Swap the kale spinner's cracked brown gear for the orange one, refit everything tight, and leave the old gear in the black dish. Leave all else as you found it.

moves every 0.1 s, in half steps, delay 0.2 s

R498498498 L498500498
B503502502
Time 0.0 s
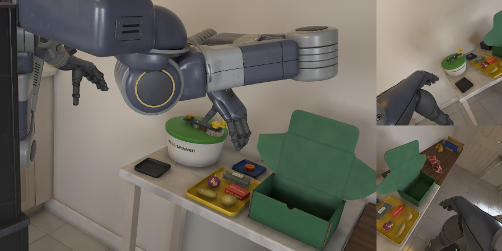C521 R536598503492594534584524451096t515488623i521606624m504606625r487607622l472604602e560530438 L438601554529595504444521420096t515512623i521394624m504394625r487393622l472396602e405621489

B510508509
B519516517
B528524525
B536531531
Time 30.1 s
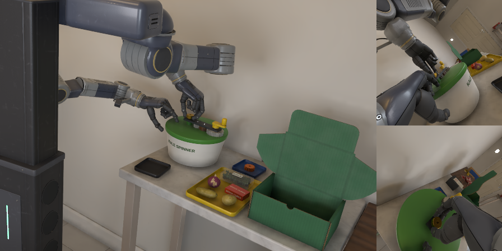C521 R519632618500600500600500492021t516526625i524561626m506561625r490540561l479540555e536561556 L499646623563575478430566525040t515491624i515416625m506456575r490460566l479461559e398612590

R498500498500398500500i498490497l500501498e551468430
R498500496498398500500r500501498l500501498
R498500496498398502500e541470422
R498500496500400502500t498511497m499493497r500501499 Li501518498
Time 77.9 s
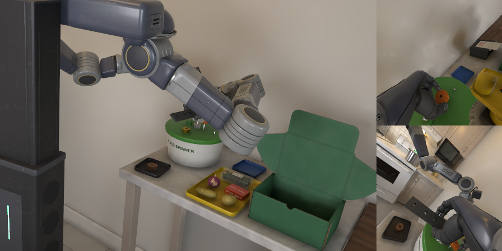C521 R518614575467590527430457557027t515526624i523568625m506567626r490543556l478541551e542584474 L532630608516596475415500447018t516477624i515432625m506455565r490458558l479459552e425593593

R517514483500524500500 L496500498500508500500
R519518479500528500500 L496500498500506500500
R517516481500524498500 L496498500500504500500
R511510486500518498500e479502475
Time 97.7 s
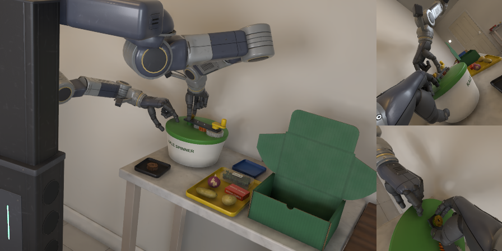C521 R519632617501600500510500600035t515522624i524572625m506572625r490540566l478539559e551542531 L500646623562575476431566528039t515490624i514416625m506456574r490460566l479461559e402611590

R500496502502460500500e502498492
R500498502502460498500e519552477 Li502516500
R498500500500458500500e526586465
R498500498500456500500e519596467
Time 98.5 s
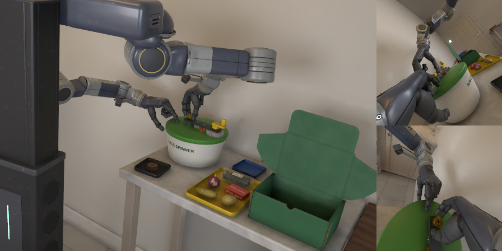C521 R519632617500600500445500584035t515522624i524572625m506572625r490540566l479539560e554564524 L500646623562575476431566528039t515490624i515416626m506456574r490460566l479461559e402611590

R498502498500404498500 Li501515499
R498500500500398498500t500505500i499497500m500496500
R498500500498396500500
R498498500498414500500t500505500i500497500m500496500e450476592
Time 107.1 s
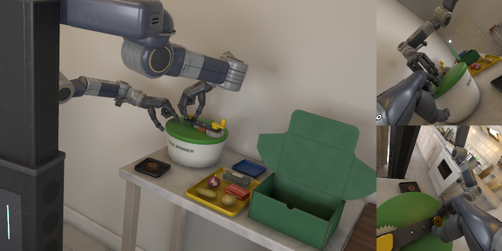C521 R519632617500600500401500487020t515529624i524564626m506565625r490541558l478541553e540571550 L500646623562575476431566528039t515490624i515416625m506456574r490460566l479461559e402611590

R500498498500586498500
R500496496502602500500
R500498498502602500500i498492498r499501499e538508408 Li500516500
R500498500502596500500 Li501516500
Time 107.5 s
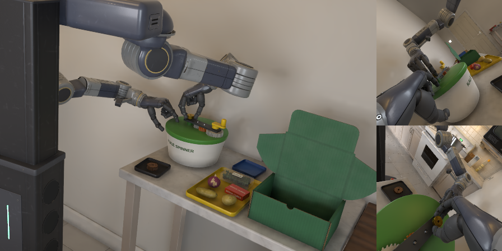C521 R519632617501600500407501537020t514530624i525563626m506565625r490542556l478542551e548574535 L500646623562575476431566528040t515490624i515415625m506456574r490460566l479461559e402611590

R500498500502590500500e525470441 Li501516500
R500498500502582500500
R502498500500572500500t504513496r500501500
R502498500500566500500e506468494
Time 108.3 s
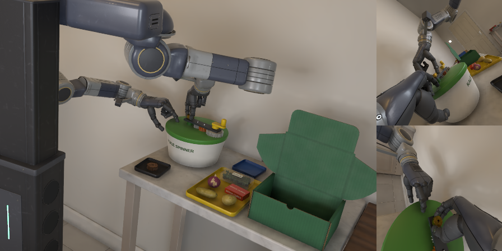C521 R519632617499600499497501600020t516530624i524564626m506565625r490543556l478542551e554563522 L500646623562575476431567528040t515490624i515415626m506456574r490460566l479461559e402611590

R500498500500586498500
R500498500500598498500e471534569 Li502516498
R500498500500604498500
R502498500500604498500t500513496i498490497m500493498e452526588
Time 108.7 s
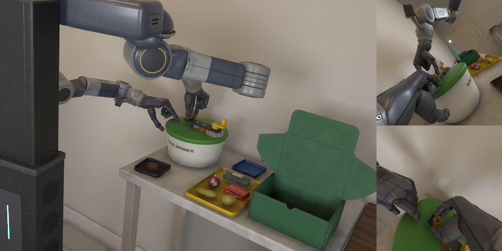C521 R519632617500600500556500583020t517529624i524564626m506564625r490543556l478542551e550570531 L500646623562575476431566528039t515490624i515416625m506456574r490460566l479461559e402611590

R502498498500602500500
R500498498500602500500e441522580 Li501516499
R500498498498602498500t501515496i498493498m500495498
R500498496498602500500e439504567
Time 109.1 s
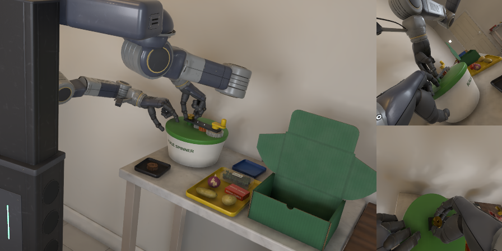C521 R519632617499600501598500519020t516528624i524562626m506563625r490543556l478542551e539576549 L500646623562575476431566528039t515490624i515416625m506456574r490460566l479461559e402611590

R500500496498602500500e447472564
R500498496500602498500e451454560 Li501516500
R500498496500602498500e452460550
R500498498500588500500t501510498i499496499m500497499e458472536
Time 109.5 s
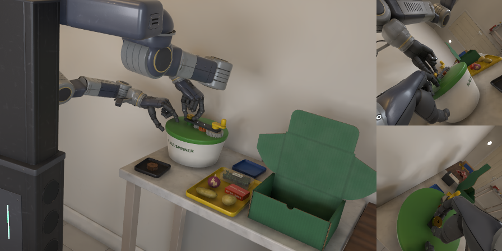C521 R519632617500600500583500445020t516528624i524563626m506563625r490543556l478542551e527572563 L500646623562575476431566528040t515490624i515415625m506456574r490460566l479461559e402611590

R500498498500552500500t500502500i500499500m500499500
R500498498502504500500t500499500i500501500m500501500e498486506
R500498498502450502500t500498500i500502500m500502500
R502498498500412502500t500497500i500503500m500504500
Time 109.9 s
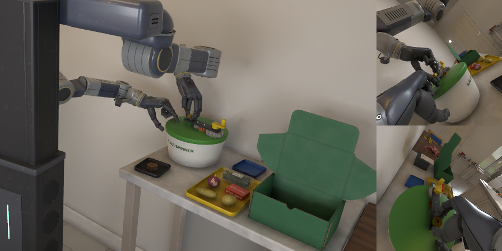C521 R519632617501600500556500417023t516527625i524564626m506564626r490543556l478542551e522568567 L500646623562575476431566528040t515490624i515415626m506456574r490460566l479461559e402611590

R502500498500398500500t500495500i500508500m500506500r500499501l500499501e547474468
R500500500500398498500t499495500i500506500r500500503 Li502517499
R500498500500400498500t499498500r500499504l501498505
R500500500500400500500r500499503l501499504e550468450
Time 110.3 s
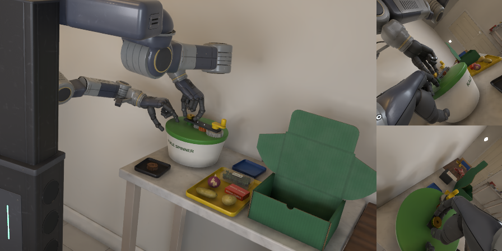C521 R519632617500600500597500474034t516522625i524571626m506570626r490542557l478541552e532562560 L500646623562575476431567528040t515490624i515415626m506456574r490460566l479461559e402611590

R498500498500398500500t500501500r500497504l501498503
R498498498500398500500r500498504l501499503e549464432
R498498498498400500500r500498503
R500500500498400502500r500500502e543472422
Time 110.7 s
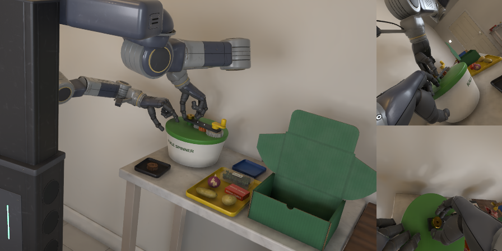C521 R519632617501600500587499549035t515522625i524572626m506571626r490540563l479538557e544555547 L500646623562575476431567528039t515490624i515416626m506456574r490460566l479461559e402611590

R500500500500398502500r500500502l500500501
R500498500502406502500l500500501e523468439 Li501517498
R498498500502428502500r500501501
R500498502500446500500l500501501e498458490
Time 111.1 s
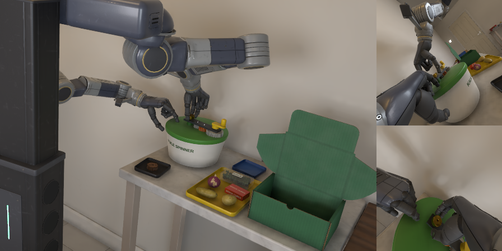C521 R519632617500600499530501596035t515522625i524572626m506571626r490540565l479538559e551548532 L500646623562575476431566528039t515490624i515416625m506456574r490460566l479461559e402611590

R500498502500452500500
R498498504500454500500 Li501515499
R500498502502456500500
R500498502502456500500e515550477 Li502515499
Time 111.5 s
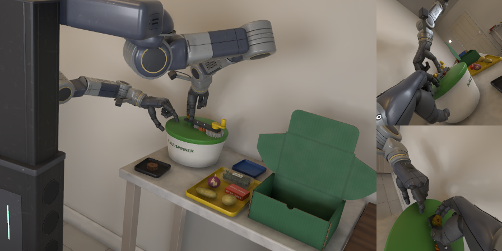C521 R519632617500600499491501600035t515522625i524572626m506571626r490541566l479539559e551541530 L500646623562575476431566528039t515490624i515416625m506456574r490460566l479461559e402611590

R500500500500456500500e519592469
R498500500500456500500e513598471
R498498500500448500500e501602484 Li501515500
R496498500500430500500e486614505
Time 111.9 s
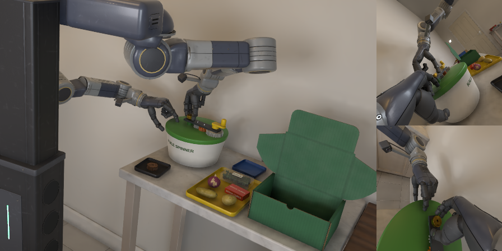C521 R520632617500600500460500591035t515522625i524572626m506571626r490541566l479539559e554556524 L500646623562575476431566528039t515490624i515416625m506456574r490460566l479461559e402611590

R498500498500418500500
R498502498500408498500
R498500500500400498500t500505500i500493500m500495500
R498500500500396498500t500506500m500494500
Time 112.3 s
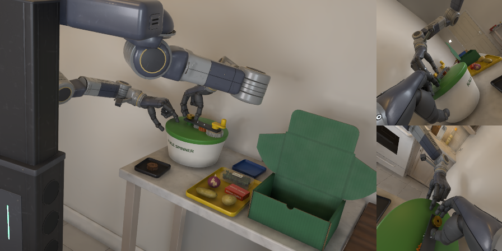C521 R520632617500600500415500553035t515522625i524572626m506571626r490541566l479539559e550573530 L500646623562575476431566528039t515490624i515416626m506456574r490460566l479461559e402611590

R498500500500404498500i500492499m500494500e450478602
R498498500498436500500t500505500i500492499m500494500
R500498498498472500500t500502500i500497500m500499500
R502498498500490498500t500506498i499497499m500498498
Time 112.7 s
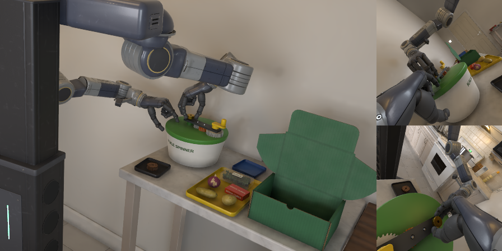C521 R519632617499600500400499491023t515527625i524564626m506565626r490541566l479539559e541571549 L500646623562575476431567528040t515490624i515415626m506456574r490460566l479461559e402611590

Rt501512497i499495498m500496498r500500497l500500497
R500500498t501515496i498492497m500493497l501500497
Rr500500497
R500498498500508500500t501515495i498491497m500492497r500500497l501501498 Li501516499
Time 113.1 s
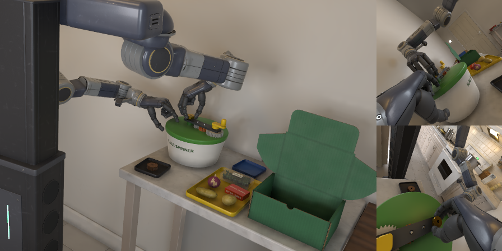C521 R519632617500600500401500486021t516529624i524564626m506565625r490541563l479539557e540570550 L500646623562575476431566528040t515490624i515415626m506456574r490460566l479461559e402611590

R500500498500544500500t501517495i499490497m499491497l501500498
R500500498500582500500r500500497l500500498e546516418
R500498498500598500500t502517495l500500498 Li502516498
R500500498500602500500m500491496r500501497l500500498e538508408 Li502516498
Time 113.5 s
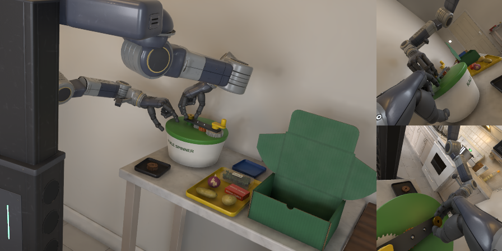C521 R519632617500600500402500518020t514529624i524563625m506565625r490540560l479540555e545572540 L500646623562575476431567528040t515490624i515415626m506456574r490460566l479461559e402611590

R500500500502596500500l500501498
R500498500502590500500e525474441
R502498500500582500500t503516495r500501498l500501499
R502500500500572498500 Li501516499
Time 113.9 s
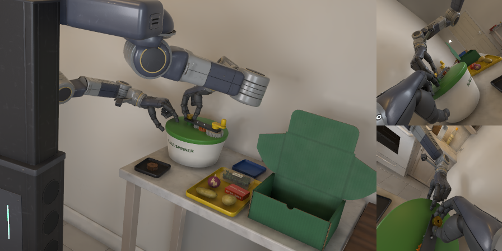C521 R519632617500600500438500579020t514529624i525563625m506565625r490541558l479541552e552571523 L500646623562575476431566528039t515490624i515416625m506456574r490460566l479461559e402611590

R500500498500566498500e506466494 Li501516500
R500500498500564500500r499501499l500501499
R500500498500564500500
R500500498500566498500
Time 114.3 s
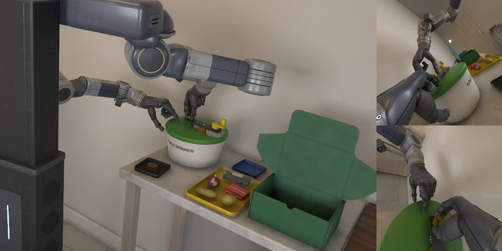C521 R519632617500600499485500599020t515530624i525563626m506565625r490542556l478541551e554564521 L500646623562575476431566528040t515490624i515415625m506456574r490460566l479461559e402611590

R500500498500572498500
R502500500500586498500e482532547
R502500500500598500500
R502498500500604500500e463530580
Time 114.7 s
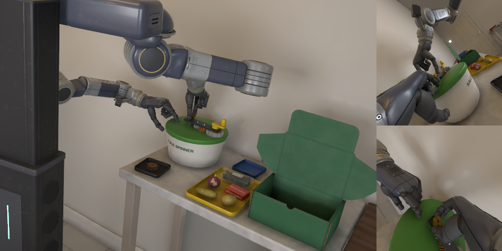C521 R519632617500600500540500592020t515530624i525563626m506564625r490543556l478542551e552568527 L500646623562575476431566528040t515490624i515415625m506456574r490460566l479461559e402611590

R502498498500604500500
R502500498500602498500e444522588
R500500498498602498500
R500498498498602500500e437520573
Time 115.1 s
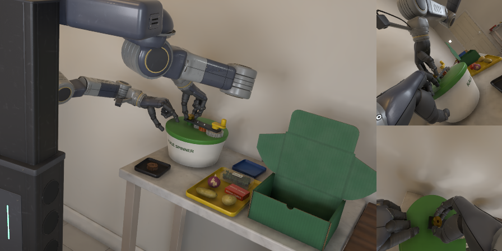C521 R519632617500600501593500538020t515529624i525563625m506563625r490543556l478542551e542575545 L500646623562575476431566528040t515490624i515415625m506456574r490460566l479461559e402611590

R500500496498602500500t503518495m500493498e439508565 Li502517499
R500500496498602498500e447474562
R500500496500602498500e451454560
R500500498500602500500e452462550
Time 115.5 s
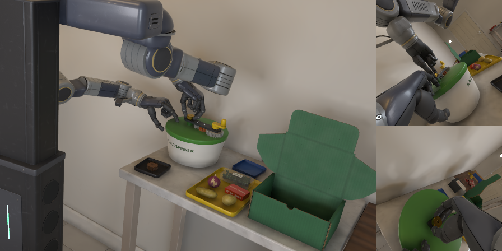C521 R519632617500600500592500462020t516528624i525563625m506563625r490543556l478542551e530575560 L500646623562575476431566528040t515490624i516415626m506456574r490460566l479461559e402611590

R500498498500588500500t501511497i498494498m500496498e458468538
R500498498500552500500t500502500i500499500m500499500
R502500498502504500500t500499500i500501500m500501500
R502500498502450500500t500498500i500502500m500502500e522484489
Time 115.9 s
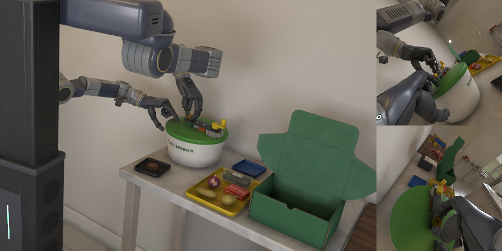C521 R519632617501600500554499416021t515528624i525563626m506564625r490543556l478542551e522568568 L500646623562575476431567528040t515490624i516415626m506456574r490460566l479461559e402611590

R502500498500412500500t500497500i500504500m500504500 Li500517498
R500500498498400500500t500495500i500508500m500506500r500499501l500499501
R498500498498398500500t499495500i500506500r501497503e550474460
R500498500500398500500t499498500i499503500r500498506l501498505
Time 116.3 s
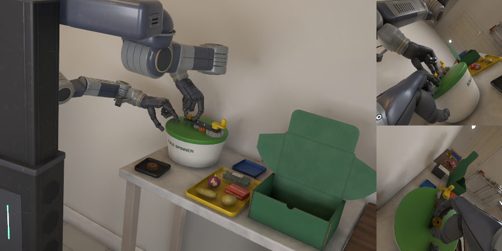C521 R519632617500600500590500456030t516524625i525568626m506568625r490542556l478542551e530565563 L500646623562575476431566528039t515490624i514416625m506456574r490460566l479461559e402611590

R500500500500398500500l501499503e554464446 Li502516499
R498500500500400500500t500501500r500500503l501499505
R498500500500400500500r500500502l500499504e551468434
R498500500500398502500r500500502l500499504
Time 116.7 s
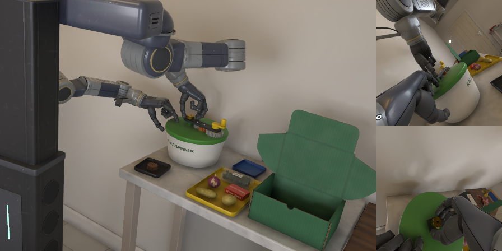C521 R520632617501600500595499532035t515522625i524571626m506571625r490540562l478540556e541557551 L500646623562575476431566528039t515490624i515416625m506456574r490460566l479461559e402611590

R498498498500398502500r500500502e541470424
R500498498500400500500r500500502
R500498500500408500500r500500502e520468445
R498500502500428502500 Li502516500
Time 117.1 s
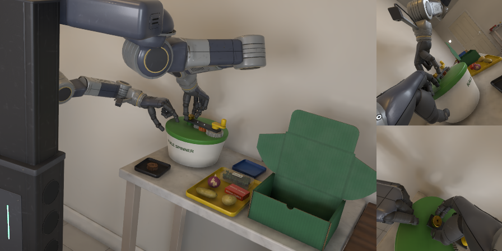C521 R519632617501600499546500589034t515522625i524571626m506571625r490540564l478539559e550551535 L500646623562575476431566528039t515490624i515416625m506456574r490460566l479461559e402611590

R500498504502446502500e498458490
R500498502502452502500
R500498500500452500500 Li501516499
R500498502500456500500
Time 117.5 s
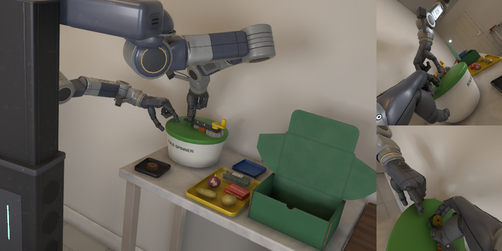C521 R519632617500600500500500600035t515522625i524571626m506571625r490540566l478539560e551542530 L500646623562575476431566528039t515490624i515416626m506456574r490460566l479461559e402611590

R500498502502458500500e517556473
R498500500500456500500e522590463
R498500498500456500500e513596471
R498500500500450500500e501602484 Le502496502
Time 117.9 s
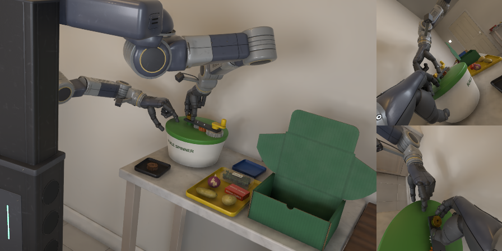C521 R520632617500600500468500595034t515522625i524571626m506571625r490540566l478539560e553551526 L500646623562575476431566528039t515490624i515416626m506456574r490460566l479461559e402611590

R498500502500434498500e488612499
R500500500500420498500
R498502498500408500500
R498500500500400500500t500504500i500495500m500496500 Li501515499
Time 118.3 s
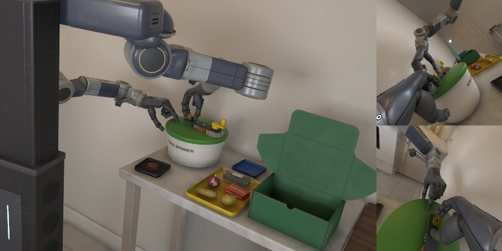C521 R520632617500600500428500569034t515522625i524571626m506571625r490540566l478539560e552571526 L500646623562575476431566528039t515490624i515416626m506456574r490460566l479461559e402611590

R498500500500396498500t500506500i500494500m500495500
R498500500500402498500i500494500m500495500e448482604
R498498498500432498500t500505500i500498500m500494500 Li502515499
R500498498500468498500t500505500m500494500
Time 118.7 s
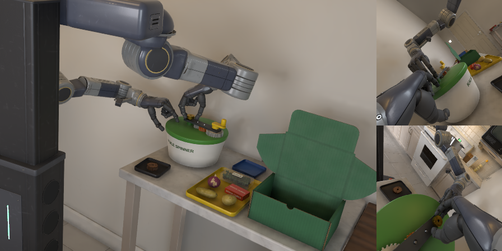C521 R520632617500600500400500501025t515527625i524566626m506567626r490540566l478539560e543572545 L500646623562575476431566528039t515490624i515416626m506456574r490460566l479461559e402611590

Rt500503499i500496499m500499499
R500500498498498500500t500510497i499493498m500496497r500500498l501501498
R500500498t501517495i498490497m500492496r500500497
Rt501518494i498490497m500491496r500500497l501501497
